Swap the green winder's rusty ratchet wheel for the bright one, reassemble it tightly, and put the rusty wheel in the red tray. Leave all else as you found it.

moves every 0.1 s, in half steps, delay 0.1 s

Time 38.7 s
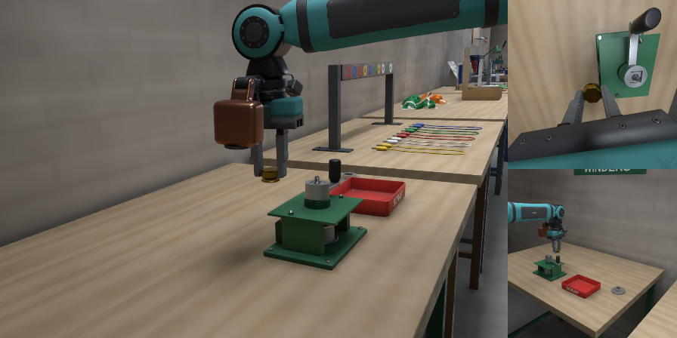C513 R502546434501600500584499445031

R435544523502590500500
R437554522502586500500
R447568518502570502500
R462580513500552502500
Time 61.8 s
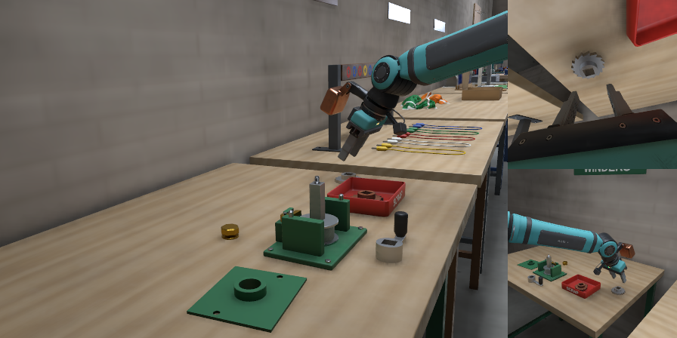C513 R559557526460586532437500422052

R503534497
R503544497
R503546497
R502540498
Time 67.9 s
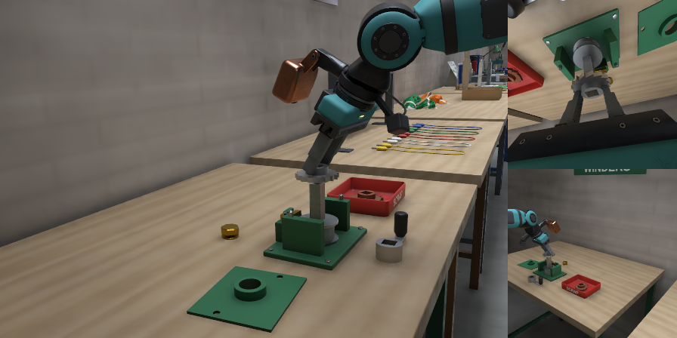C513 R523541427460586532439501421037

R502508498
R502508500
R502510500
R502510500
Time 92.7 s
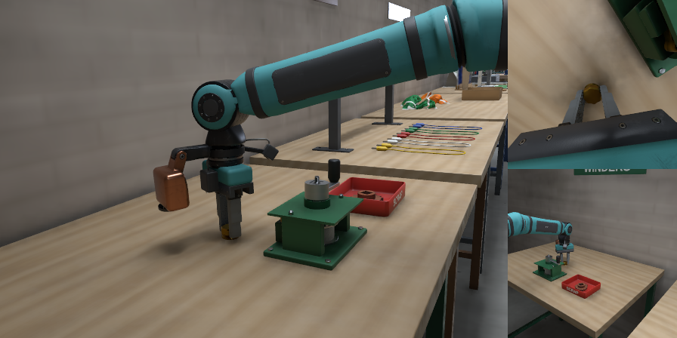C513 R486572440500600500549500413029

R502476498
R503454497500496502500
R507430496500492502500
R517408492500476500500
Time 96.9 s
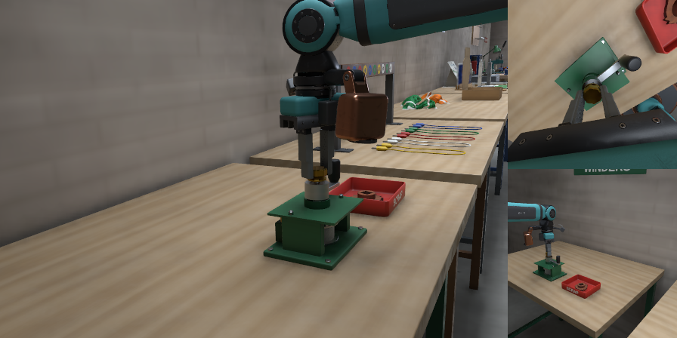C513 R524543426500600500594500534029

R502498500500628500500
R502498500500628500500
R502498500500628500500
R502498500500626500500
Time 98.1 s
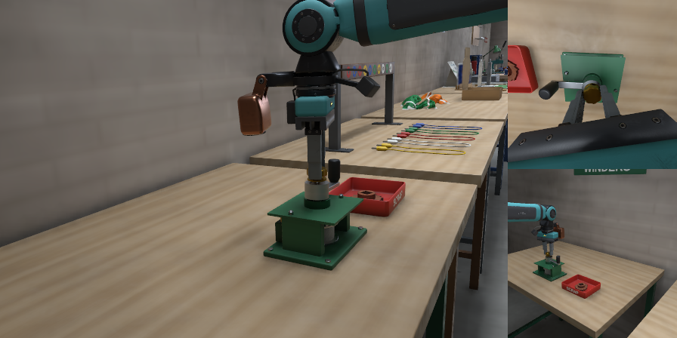C513 R524543426500600500452500412029

R502498500500628500500
R502498500500626500500
R502498500500628500500
R502498500500628500500
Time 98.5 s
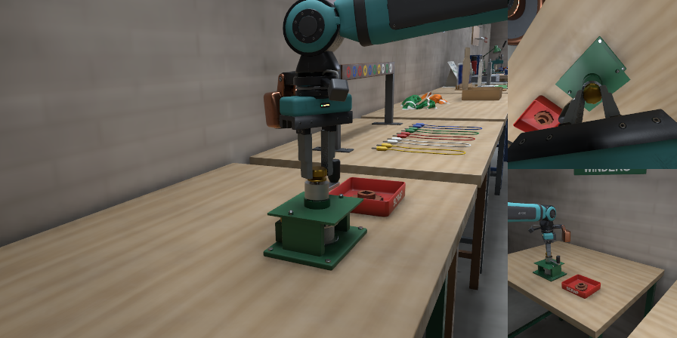C513 R524543426500600500403500475029

R502498500500628500500
R502498500500626500500
R502498500500626500500
R502498500500628500500
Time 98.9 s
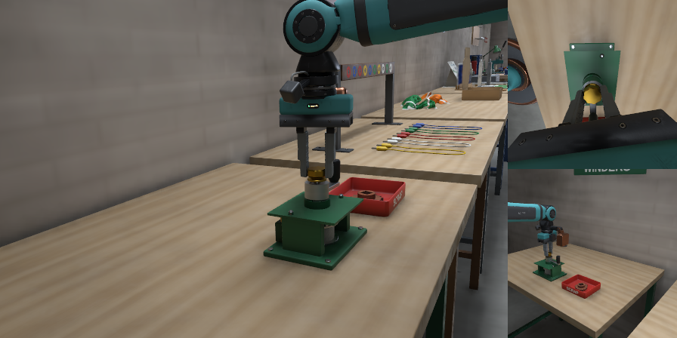C513 R524543426500600500415500552029

R502498500500628500500
R502498500500624500500
R502498500500612500500
R502498500500592500500
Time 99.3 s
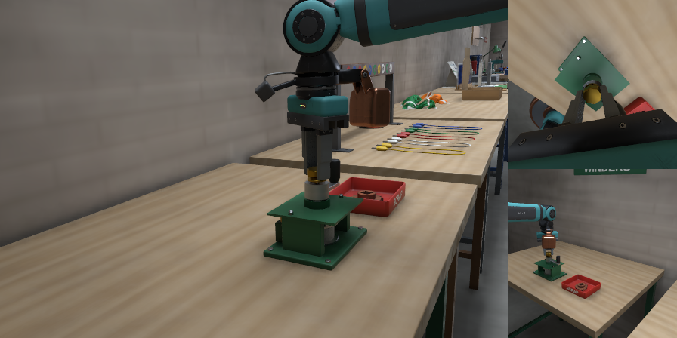C513 R524543426500600500478500598029

R502498500500558500500
hold
hold
hold
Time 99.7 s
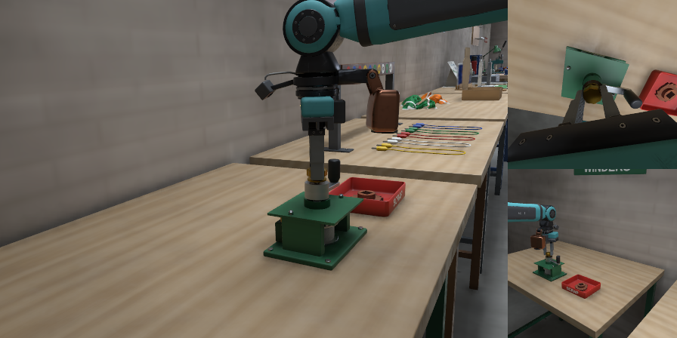C513 R524543426500600500511500599029

R502498500500476500510
R502498500500448500500
R502498500500412500500
R502498498500388500500
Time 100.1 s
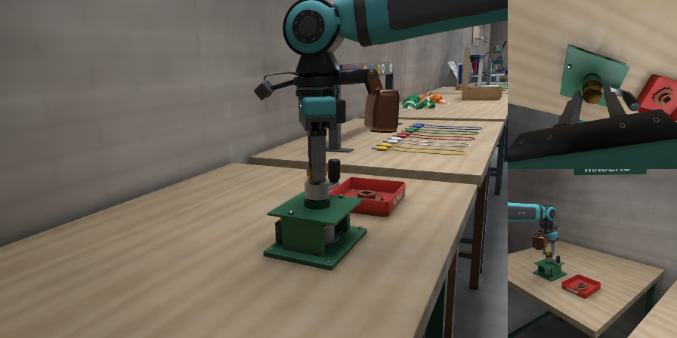C513 R524544426500600500492500600039

R502498498500374500500
R502498498500370500500
R502498500500368500500
R502496500500368500500
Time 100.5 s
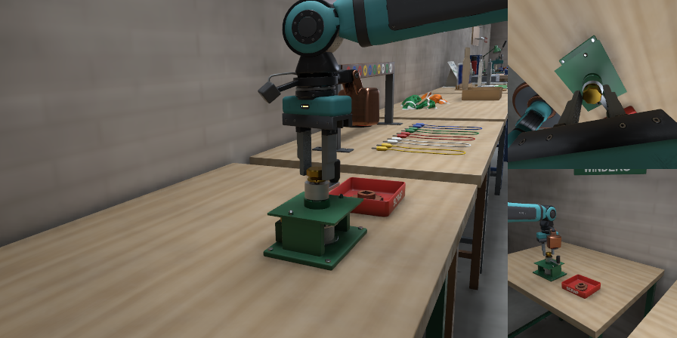C513 R524544426500600500424500564039

R502496500500368502500
R502496498500370502500
R503498497500370502500
R502498498500368500500
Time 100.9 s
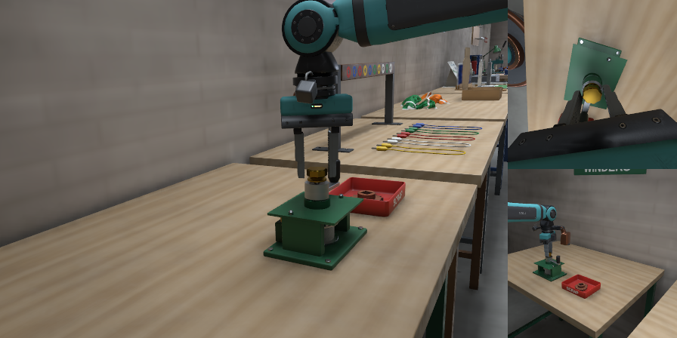C513 R524543426500600500401500487039

R502498500500368500500
R502498500500368500500
R502498500500370500500
R502496498500368500500
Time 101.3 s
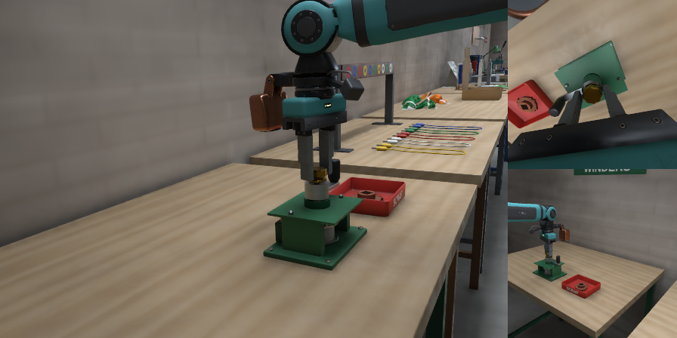C513 R524544426501600500444500417039

R502498498498368500500
R502498500498368500500
R502498500498370500500
R502496500500370502500
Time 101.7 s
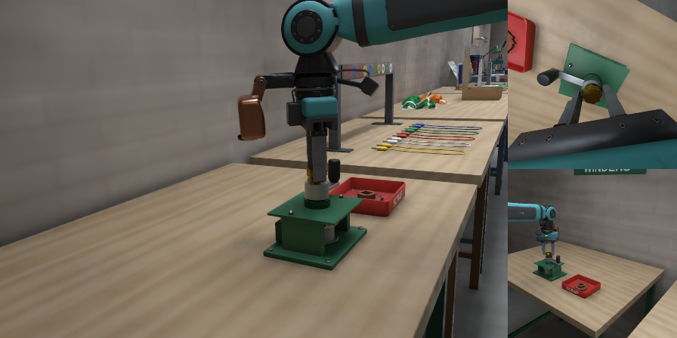C513 R524544426501600500523500403039

R502496498500368500500
R502498500500368500500
R502498500500368500500
R502498500498368500500
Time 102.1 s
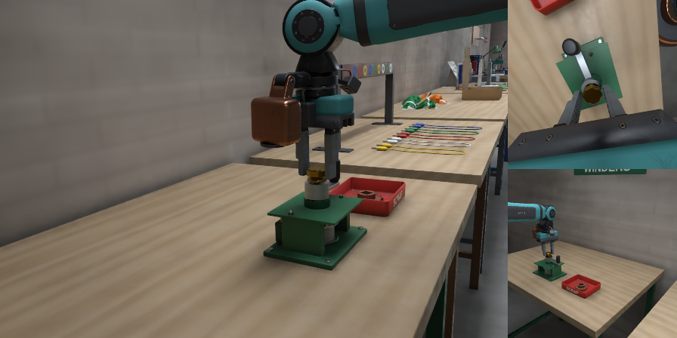C513 R524544426500600501588500452039

R503496497500368500500
R502498498500372500500
R502498498500386500500
R502498500500406498500
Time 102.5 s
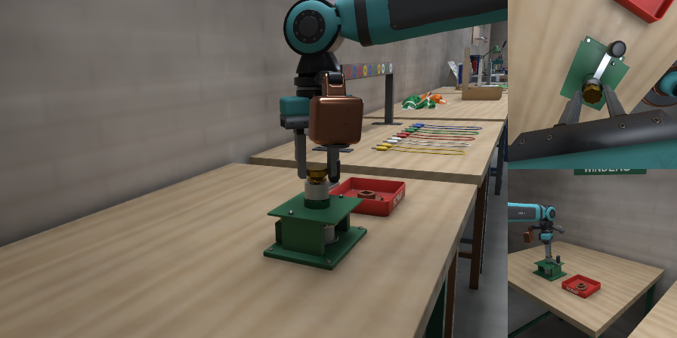C513 R524543426499600500595501532039

R502498500500440498500
hold
hold
hold
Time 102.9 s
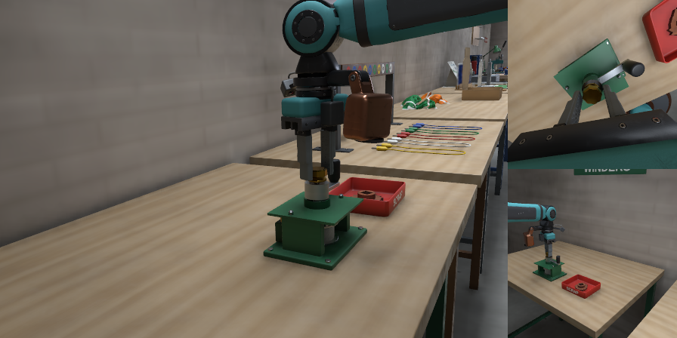C513 R524544426500600500578500562039

hold
R502498498500524502460
R502498498500552502500
R502498500500588500500
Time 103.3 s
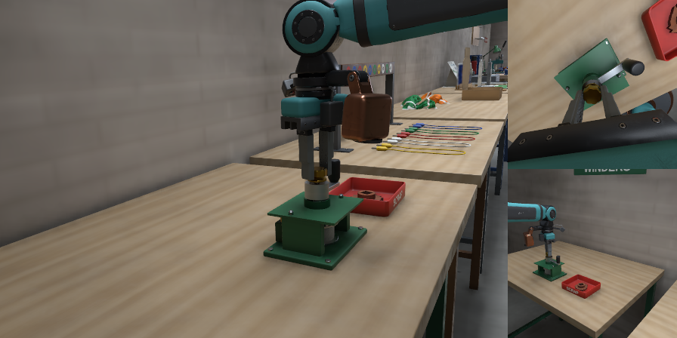C513 R524544426500600500586500551030

R502498500500612500500
R502498500500626500500
R502498500500630500500
R502498500500632500500
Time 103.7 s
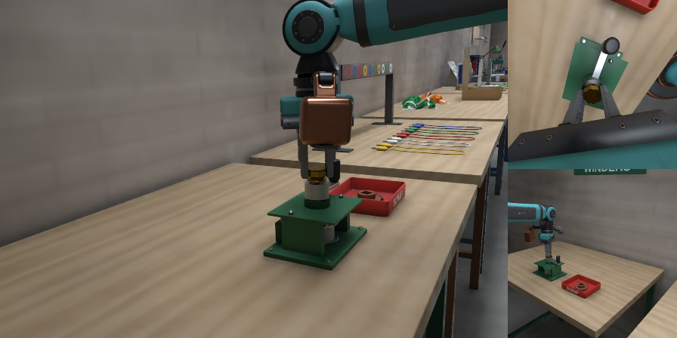C513 R524544426500600500598500479029

R502498500500632500500
R502498500500632500500
R502498500500632500500
R502498500500632500500
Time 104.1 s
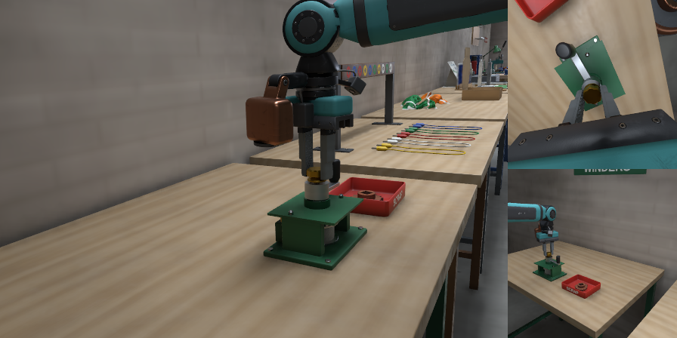C513 R524544426500600500550500413029

R502498500500632500500
R502498500500632500500
R502498500500632500500
R502498500500632500500
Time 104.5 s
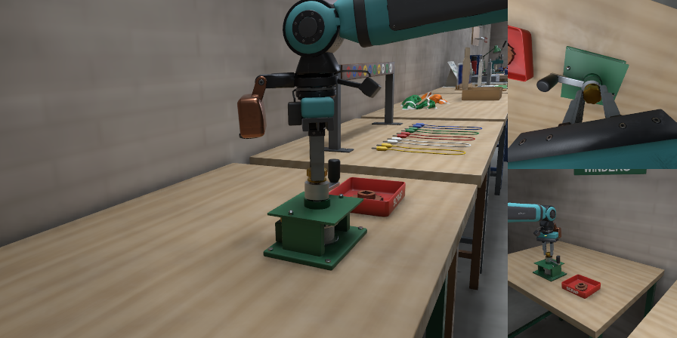C513 R524544426500600500469500405029

R502498500500630500500
R502498500500630500500
R502498500500632500500
R502498500500632500500
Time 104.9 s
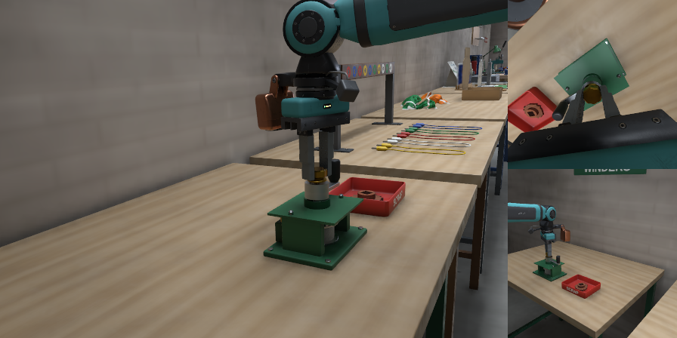C513 R524544426500600500409500459029

R502498500500632500500
R502498500500632500500
R502498500500632500500
R502498500500632500500
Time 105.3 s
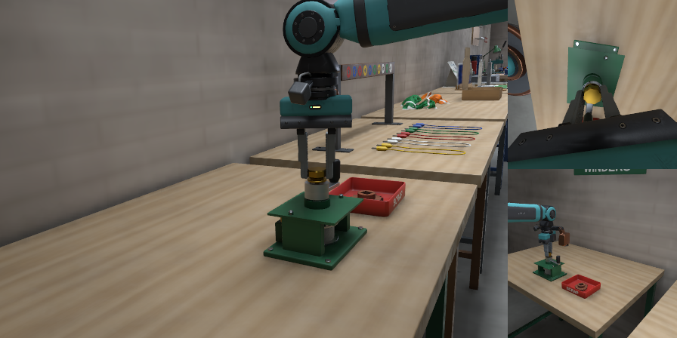C513 R524544426500600500408500540029

R502498500500632500500
R502498500500632500500
R502498500500628500500
R502498500500614500500
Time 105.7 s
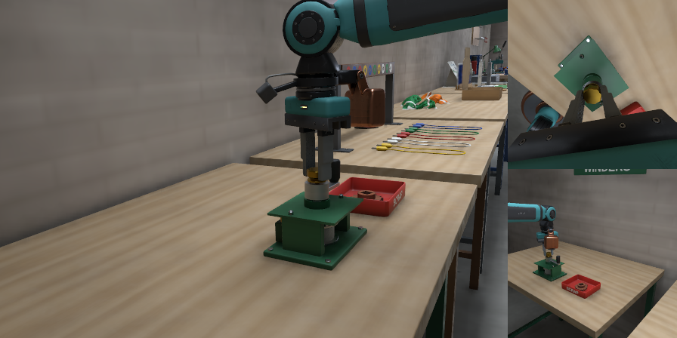C513 R524544426500600500468500595029

R502498500500594500500
R502498500500560500500
hold
hold
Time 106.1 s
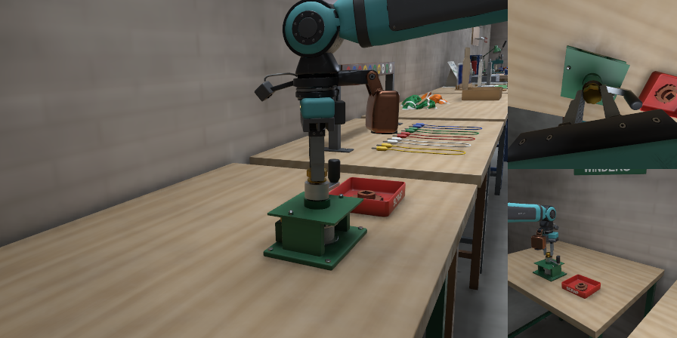C513 R524544426500600500511500599029

hold
R502498500500476500510
R502498500500448500500
R502498500500412500500
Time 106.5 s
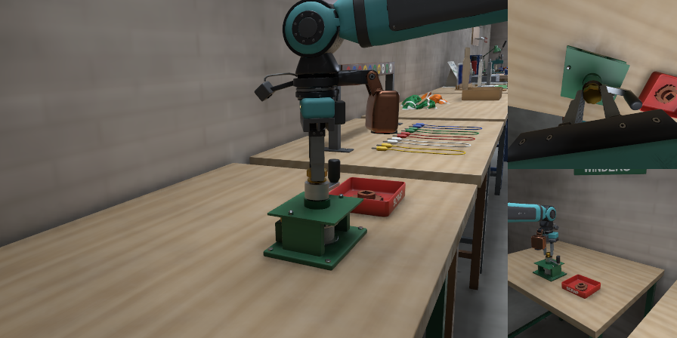C513 R524544426500600500498500600039

R502496498500388500500
R502496498500374500500
R502498498500370500500
R502498500500368502500
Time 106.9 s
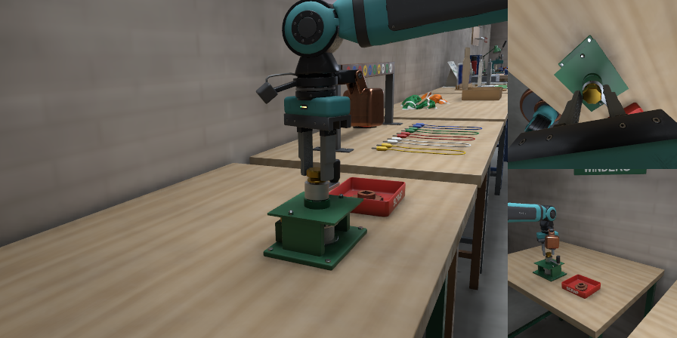C513 R524544426500600500431501572039

R502498500500368502500
R502496498500368502500
R502498498500370500500
R502498498500370500500
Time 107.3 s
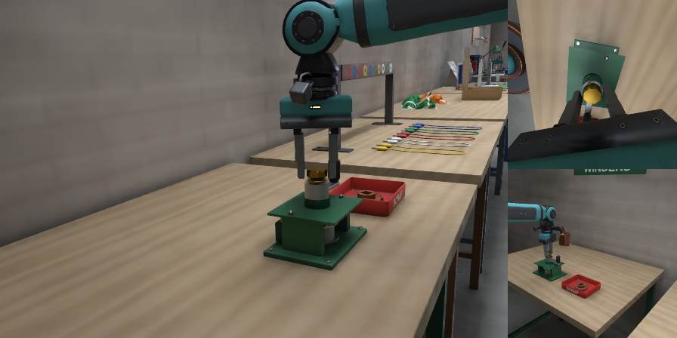C513 R524544426500600500400500497039

R504498499500368500500
R504496499500368502500
R502496500500368502500
R502498500500368500500
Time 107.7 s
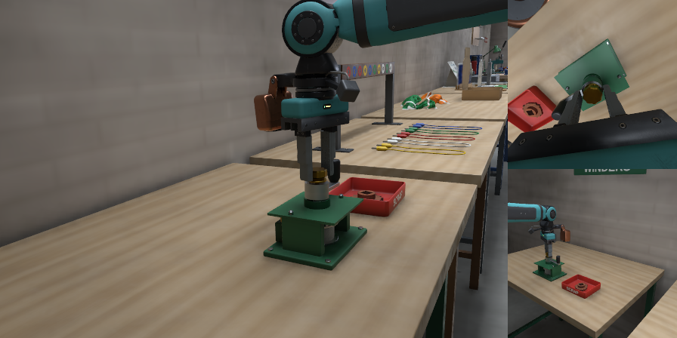C513 R524544426500600500435500424039

R502498498500368500500
R502498498500370500500
R502496500498370500500
R502498500500368500500
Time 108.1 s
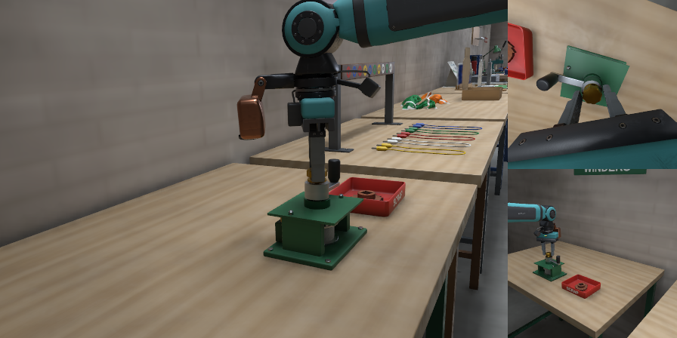C513 R524544426500600500513500401039

R502498500500368500500
R502498498500368500500
R502496500498370500500
R502498500498368500500
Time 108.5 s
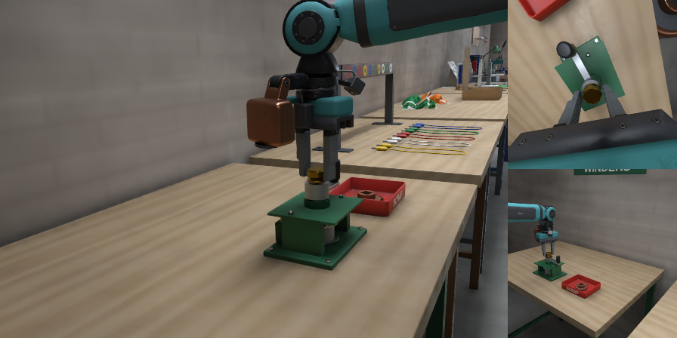C513 R524544426500600500582500443039

R502498500500368500500
R502498498500368500500
R502498498500372500500
R502498500500386500500
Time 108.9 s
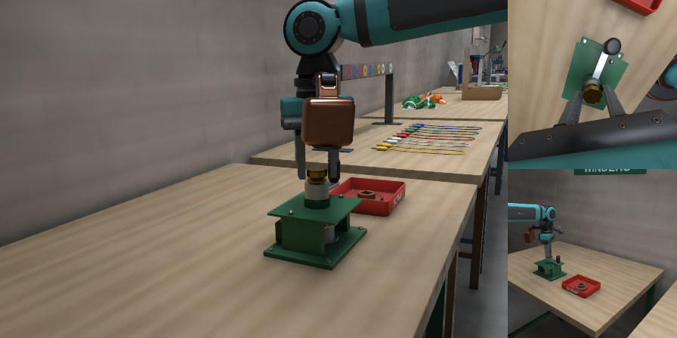C513 R524544426500600500597500522039

R502498500500406500500
R502496498500440500500
hold
hold
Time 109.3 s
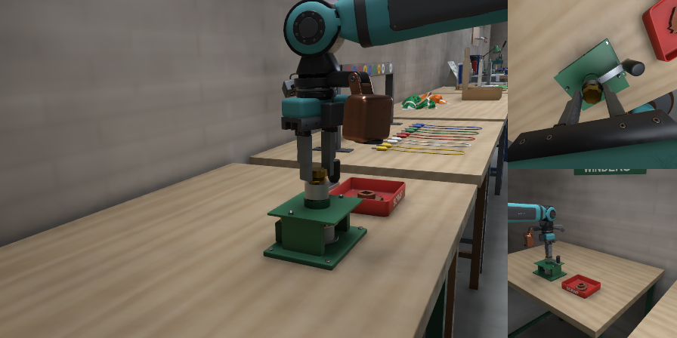C513 R524544426499600500578501562039

R502498500
hold
R502498500502504500460
R502498500502524500500
R502498498500550500500
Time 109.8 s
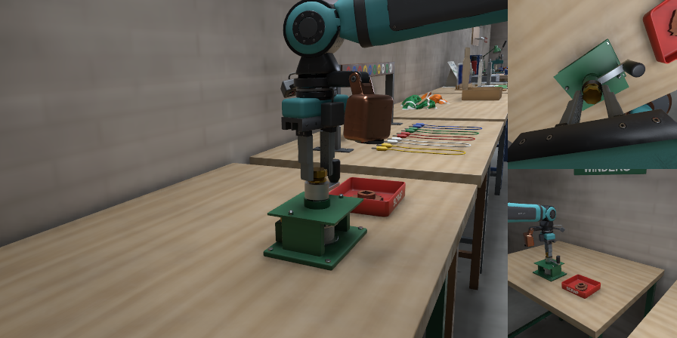C513 R524544426500600500581500559030

R502498500500586500500
R502498500500612500500
R502498500500626500500
R502498498500630500500
